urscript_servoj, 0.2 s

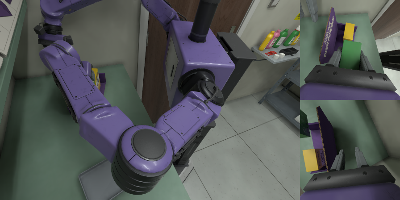R joints 134 -5 14 65 37 -67 107, 638 -41 178, 13 42 -90, 98 5 17, 34. L joints 112 51 78 108 108 71 -59, 476 66 199, 1 -61 -79, -100 -2 1, 49. Torso joints 762. Base. Camera 278 560 616, -10 -67 -74, -99 4 10
servoj([2.3317, -0.0829, 0.2520, 1.1277, 0.6391, -1.1706, 1.8762]) # right
rq_move(163) # right
servoj([1.9592, 0.8916, 1.3640, 1.8851, 1.8890, 1.2407, -1.0257]) # left
rq_move(121) # left
set_torso([0.762])
set_base([0.000, 0.000, 0.0000])

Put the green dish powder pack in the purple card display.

servoj([2.3359, -0.0833, 0.2529, 1.1334, 0.6391, -1.1681, 1.8754]) # right
servoj([1.9465, 0.8078, 1.3701, 1.8340, 1.8851, 1.2014, -0.9753]) # left
rq_move(148) # left
set_base([0.000, 0.000, -0.0001])
